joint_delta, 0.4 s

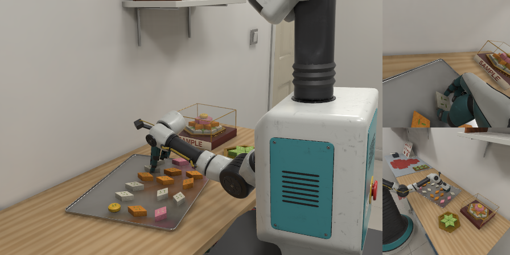R joints 41 20 67 -2 -71 52, 637 -455 27, 22 15 -97, 57 -82 0, 17, tips 15 25 125, 15 71 125, 6 43 74, -10 40 66, -21 38 59. Torso joints 315. Base. Camera -116 653 610, 45 -84 -32, -88 -47 -2

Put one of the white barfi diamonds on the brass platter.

R511504516504474494484t501506499i500494499m500500496r500500496l501500497 B500500500
